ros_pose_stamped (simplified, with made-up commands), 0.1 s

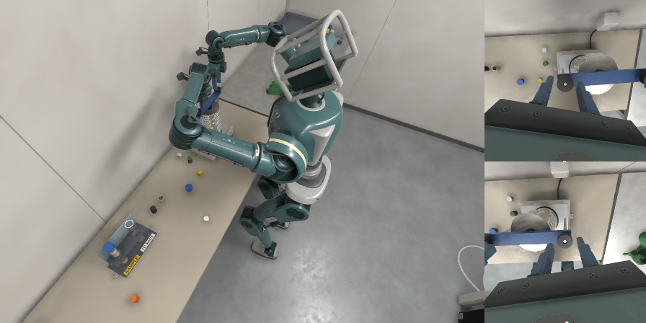R 479 -137 328, 0 0 -100, 17 -99 0, 44. L 481 41 316, 20 -7 -98, -29 -96 1, 44. Base. Camera -27 731 1085, 22 -55 -81, -90 -43 4
right_pose: {position: {x: 0.4794, y: -0.1370, z: 0.3280}, orientation: {x: -0.996, y: -0.086, z: -0.001, w: 0.001}}
right_gripper: {position: 0.0440}
left_pose: {position: {x: 0.4810, y: 0.0409, z: 0.3165}, orientation: {x: 0.983, y: -0.147, z: 0.106, w: 0.021}}
left_gripper: {position: 0.0445}
base: {forward: 0.0000, left: 0.0000, turn_left: 0.000}

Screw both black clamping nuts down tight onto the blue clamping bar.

left_pose: {position: {x: 0.4804, y: 0.0404, z: 0.3227}, orientation: {x: 0.992, y: -0.117, z: 0.045, w: 0.006}}
base: {forward: 0.0000, left: 0.0001, turn_left: 0.000}
